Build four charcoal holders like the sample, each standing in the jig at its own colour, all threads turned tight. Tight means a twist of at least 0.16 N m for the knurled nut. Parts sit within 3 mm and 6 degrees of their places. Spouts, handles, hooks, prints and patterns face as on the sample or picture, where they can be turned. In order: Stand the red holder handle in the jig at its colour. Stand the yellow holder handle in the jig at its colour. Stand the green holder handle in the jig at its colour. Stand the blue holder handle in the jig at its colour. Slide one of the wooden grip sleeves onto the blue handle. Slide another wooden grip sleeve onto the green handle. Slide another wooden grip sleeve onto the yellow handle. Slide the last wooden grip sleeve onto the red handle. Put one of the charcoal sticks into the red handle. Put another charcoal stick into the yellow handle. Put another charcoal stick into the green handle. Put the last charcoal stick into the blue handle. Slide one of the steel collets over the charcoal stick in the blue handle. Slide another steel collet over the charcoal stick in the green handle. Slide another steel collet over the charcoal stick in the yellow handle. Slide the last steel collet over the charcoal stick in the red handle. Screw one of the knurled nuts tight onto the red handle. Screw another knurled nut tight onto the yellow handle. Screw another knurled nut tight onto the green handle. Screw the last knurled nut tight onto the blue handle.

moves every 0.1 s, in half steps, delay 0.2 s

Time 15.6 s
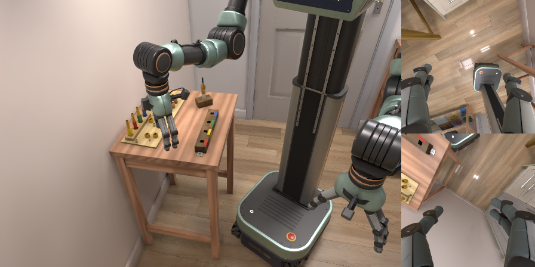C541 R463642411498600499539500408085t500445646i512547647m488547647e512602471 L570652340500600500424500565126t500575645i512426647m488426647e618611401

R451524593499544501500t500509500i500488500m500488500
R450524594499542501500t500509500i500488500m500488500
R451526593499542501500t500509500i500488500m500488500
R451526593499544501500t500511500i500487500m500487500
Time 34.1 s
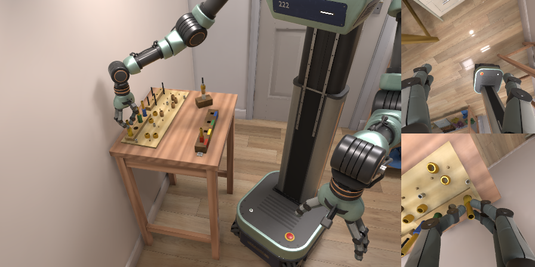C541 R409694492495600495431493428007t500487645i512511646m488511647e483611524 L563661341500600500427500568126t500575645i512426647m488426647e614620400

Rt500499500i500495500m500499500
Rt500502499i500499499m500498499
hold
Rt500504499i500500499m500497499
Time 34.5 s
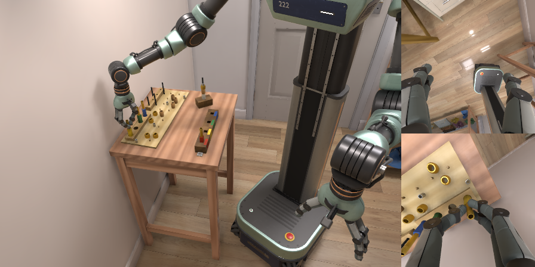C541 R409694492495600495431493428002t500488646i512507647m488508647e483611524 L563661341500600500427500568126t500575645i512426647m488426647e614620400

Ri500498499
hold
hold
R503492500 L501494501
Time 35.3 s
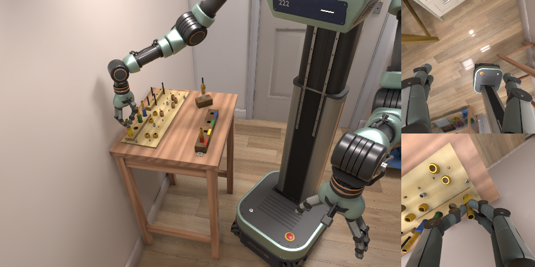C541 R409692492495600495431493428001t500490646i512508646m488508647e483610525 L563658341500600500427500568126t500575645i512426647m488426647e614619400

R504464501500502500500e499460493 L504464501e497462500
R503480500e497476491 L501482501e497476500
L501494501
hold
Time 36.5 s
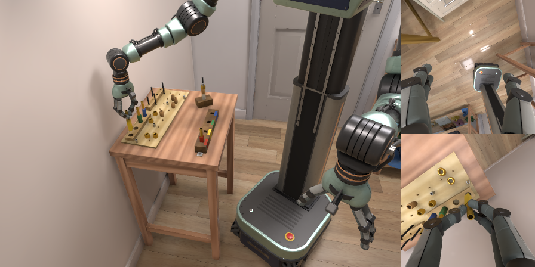C541 R412681492495600495430493429001t500490646i512508646m488508647e484601527 L563650341500600500427500568126t500575645i512426647m488426647e615609400

R606480500499506499500
R610482498499506499500
R610486498500508500500
R612488497500508500500
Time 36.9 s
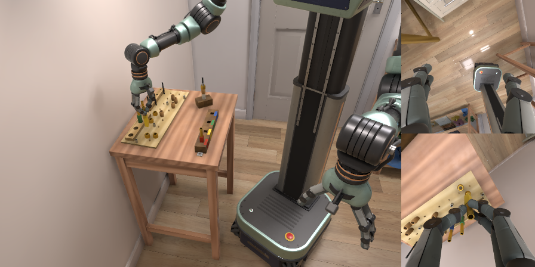C541 R433677492494600495427493432001t500490646i512508646m488508647e496606543 L564650341500600500427500568126t500575645i512426647m488426647e615609400

R612488497499506499500
R613490498499506499500
R613492498499508499500
R608494498500508500500
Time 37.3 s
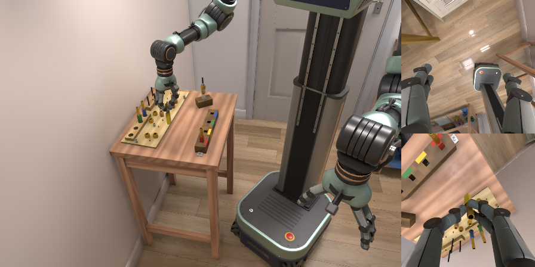C541 R457675491494600495423492436001t500490646i512508646m488508647e509608554 L563650341500600500427500568126t500575645i512426647m488426647e614609400

R603498500501506499500
R589500499501504499500
R578504499500504500500
R558510499499504499500
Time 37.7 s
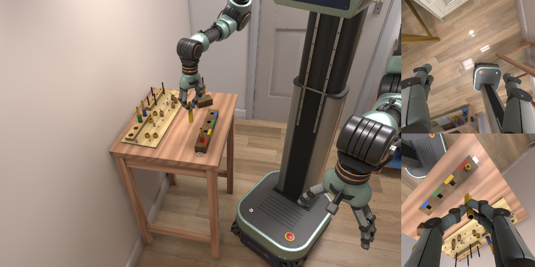C541 R480675491494600496420492440001t500490646i512508646m488508647e527611558 L564650341500600500427500568126t500575645i512426647m488426647e614609400

R538520502
R518524502
R507524501500500500500
R501518501
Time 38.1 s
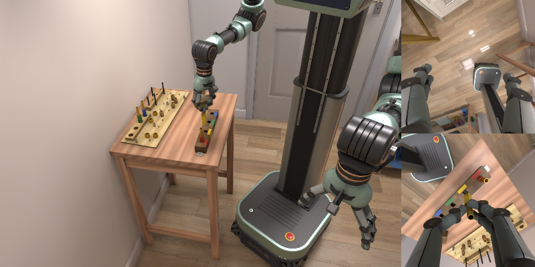C541 R491678491494600495419493442001t500490646i512508646m488508647e542613556 L564650341500600500427500568126t500575645i512426647m488426647e614609400

R501512501
R501506501
hold
hold
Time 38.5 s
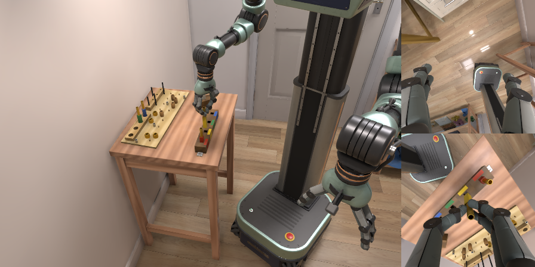C541 R491682490494600495419493442001t500490646i512508646m488508647e544613555 L563650341500600500427500568126t500575645i512426647m488426647e614609400

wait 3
R499500501
hold
R500498503
hold
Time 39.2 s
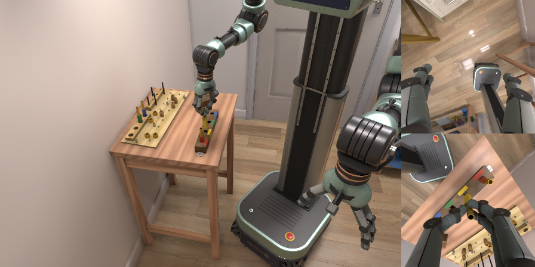C541 R491682490494600496419493442001t500490646i512508646m488508647e544613555 L564650341500600500427500568126t500575645i512426647m488426647e614609400

hold
R503514500504492501500
R503528500508484500500
R503526500506486500500
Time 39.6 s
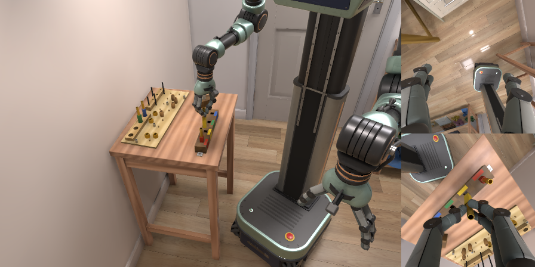C541 R491682491494600496419493442001t500490646i512508646m488508647e544613555 L564650341500600500427500568126t500575645i512426647m488426647e614609400

R501520501
R500514503
R500510503
R501504501
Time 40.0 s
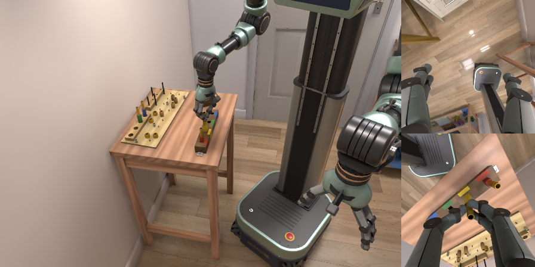C541 R491687490494600499424495435001t500490646i512508646m488508647e546615551 L564650341500600500427500568126t500575645i512426647m488426647e614609400

hold
hold
R501514501
R500526503
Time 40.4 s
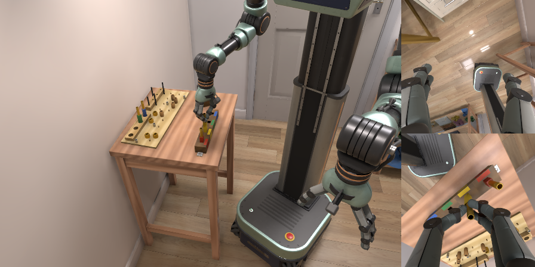C541 R491689491494600499424495435001t500490646i512508646m488508647e546615550 L564650341500600500427500568126t500575645i512426647m488426647e614609400

R500526503
R501520501
R501512501
hold
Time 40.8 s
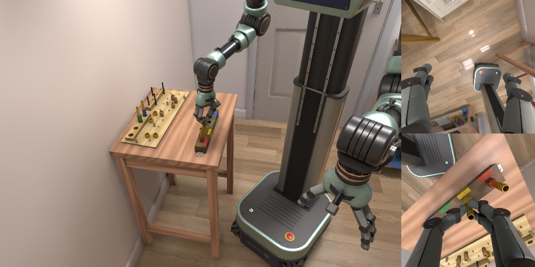C541 R491694491494600499424495435001t500490646i512508646m488508647e546615549 L564650341500600500427500568126t500575645i512426647m488426647e614609400

hold
hold
R500498500t500502499i500499500m500498499
R499498499t500497499i500504500m500503499
Rt500492500i500509501m500509500
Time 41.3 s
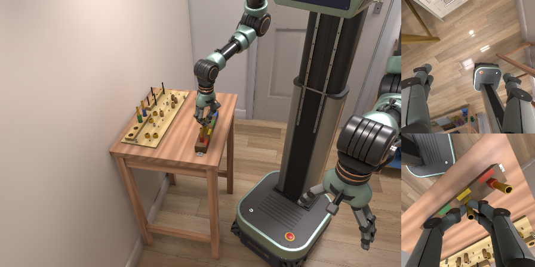C541 R491695491494600499424495435001t500490646i512508646m488508647e546615549 L564650341500600500427500568126t500575645i512426647m488426647e614609400

R499498499t500491500i500510500m500510500
R497498500i500508500m500508500
R497498500t500497500
R500486500i500502500
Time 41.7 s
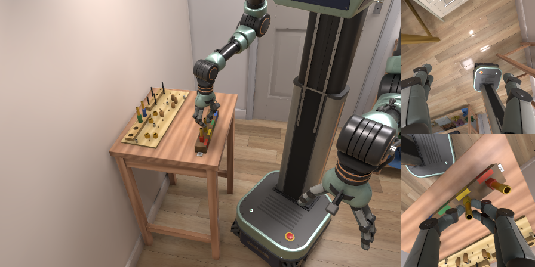C541 R491695490494600499424495435014t500483645i512515647m488514647e546616548 L564650341500600500427500568126t500575645i512426647m488426647e614609400

R501470501
R500446503
R499424501
R489408500500502500500
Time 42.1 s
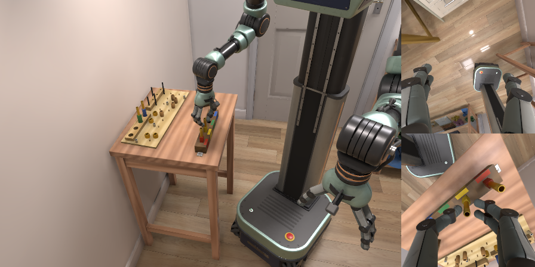C541 R490692490494600499424495435021t500480645i512519647m488518647e545615549 L563650341500600500427500568126t500575645i512426647m488426647e614609400

R475404500501506499500
R452410497500508500500
R434426495499512499500
R418444499499514499500
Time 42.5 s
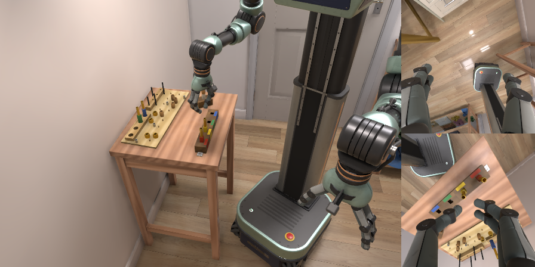C541 R487673490494600499423495437021t500480645i512519647m488519647e539614554 L564650341500600500427500568126t500575645i512426647m488426647e614609400

R407460505500516500500
R404478510500518500500
R399492517499520501500
R404504525497520500500
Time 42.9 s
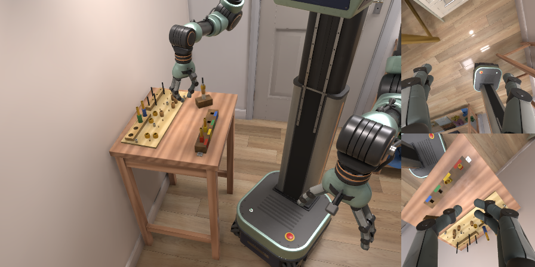C541 R470661489494600499417494445021t500480645i512519647m488519647e516609557 L563650341500600500427500568126t500575645i512426647m488426647e614609400

R404512530497520500500
R408522537497518503500
R415530542497518503500
R420534547499518501500
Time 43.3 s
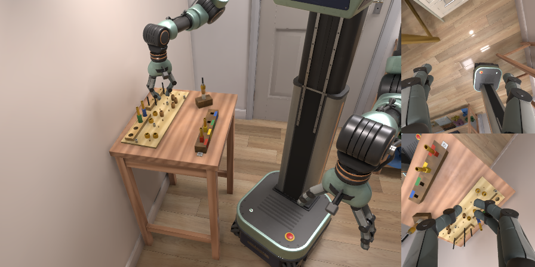C541 R448661494494600499409494459021t500480645i512519647m488519647e499601558 L563650341500600500427500568126t500575645i512426647m488426647e614609400

R422538552500518503500
R429546553500516503500
R436552555499514501500
R451552548499512501500
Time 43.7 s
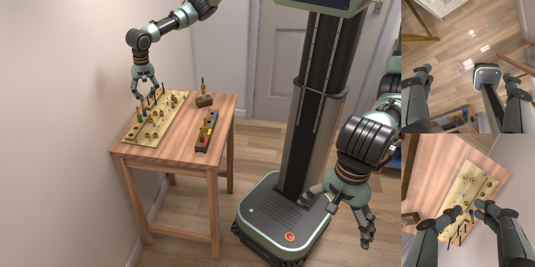C541 R429669504493600499404493471021t500480645i512519647m488519647e493598556 L563650341500600500427500568126t500575645i512426647m488426647e614609400

R467548535500508503500
R481538521501504501500
R493524510501502501500
R500510503
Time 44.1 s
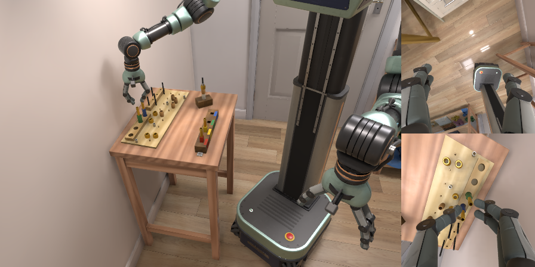C541 R417681514493600498402493480021t500480645i512519647m488519647e490599550 L563650341500600500427500568126t500575645i512426647m488426647e614609400

hold
hold
hold
hold
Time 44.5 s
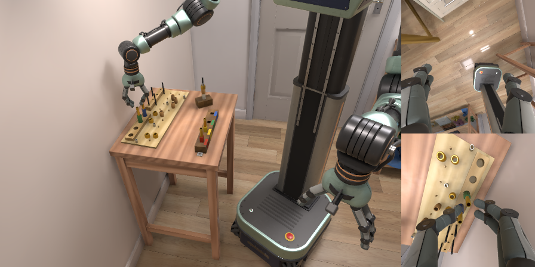C541 R416684515493600499402493481021t500480645i512519647m488519647e489600547 L563650341500600500427500568126t500575645i512426647m488426647e614609400

hold
hold
R506498500
hold
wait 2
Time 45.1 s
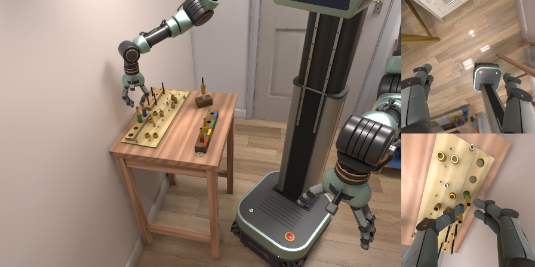C541 R416684515493600499402493481021t500480645i512519647m488519647e490600548 L563650341500600500427500568126t500575645i512426647m488426647e614609400

R501512499t500502500i500499500m500499500
R503526497i500498500
R503534497t500501500i500499500
R504536499t500502500i500498500m500498500
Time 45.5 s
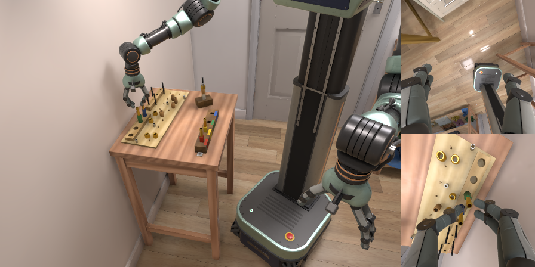C541 R417686515493600499402493481020t500481645i512518647m488518646e490600547 L563650341500600500427500568126t500575645i512426647m488426647e614609400

R503528500m500499500
R503520500m500499500
Rt500501500i500499500m500499500
R503500500
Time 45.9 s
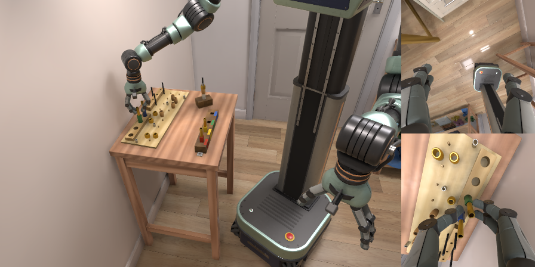C541 R417694515493600499402493481016t500483645i512516647m488517646e489602541 L563650341500600500427500568126t500575645i512426647m488426647e614609400

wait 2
Rt500505500i500495500m500495500
hold
Rt500505500i500495500m500495500
Rt500505500i500495500m500495500
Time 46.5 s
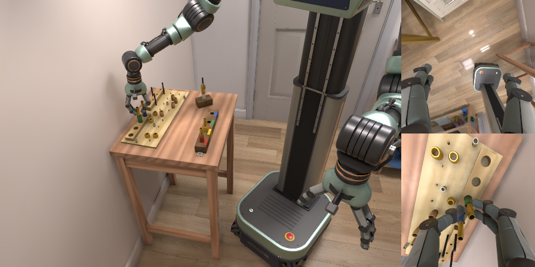C541 R417694515493600499402493481013t500485645i512515647m488515646e489602540 L563650341500600500427500568126t500575645i512426647m488426647e614609400

Rt500505500i500495500m500495500
Rt500499500i500495500m500499500
Rt500501499i500499499m500498499
Rt500503499
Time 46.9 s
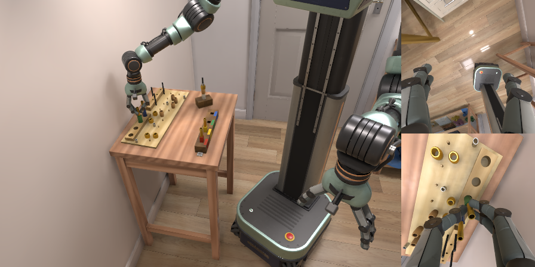C541 R417694515493600499402493481002t500491646i512509647m488510647e489602540 L563650341500600500427500568126t500575645i512426647m488426647e614609400

R501490501t500504499m500498499
R501476501
R501456501i500499500
R501438501m500497499
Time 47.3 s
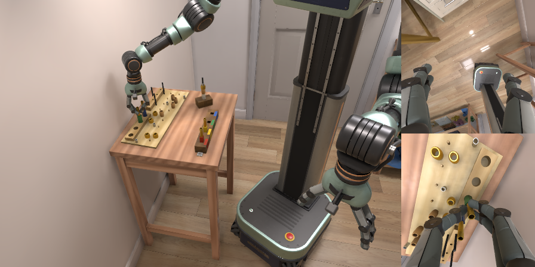C541 R417694515493600499402493481002t500491646i512508646m488510647e489602540 L563650341500600500427500568126t500575645i512426647m488426647e614609400

R520438500499498499500
R550452496499494499500
R579470492500490500500
R601476491500488500500
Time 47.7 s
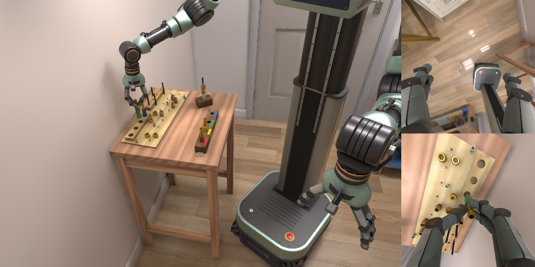C541 R418683515493600499402492481001t500491646i512509647m488510647e490600550 L563650341500600500427500568126t500575645i512426647m488426647e614609400

R613480490499486499500
R613482490499486499500
R612486488500484500500
R613488487500484500500
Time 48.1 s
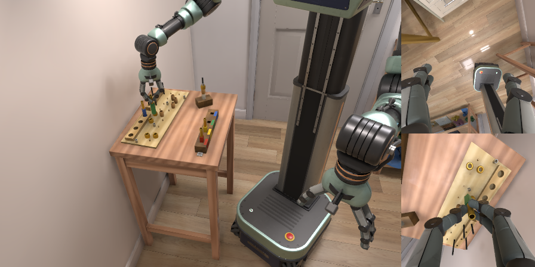C541 R438678513493600498404492472001t500491646i512509647m488510647e499596565 L563650341500600500427500568126t500575645i512426647m488426647e614609400

R610488487499486499500
R612490488499486499500
R609494491500486500500
R606496491500486500500
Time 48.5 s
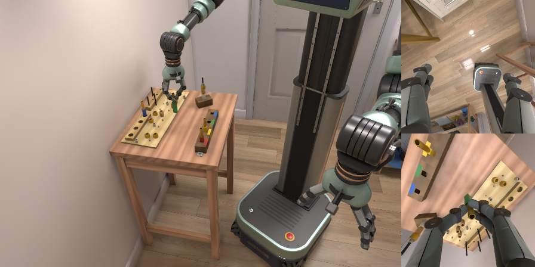C541 R462675510493600497408492461001t500491646i512508647m488510647e508592575 L563650341500600500427500568126t500575645i512426647m488426647e614609400

R595500491499488499500
R582502492501490499500
R562510495501492499500
R541518496499494499500
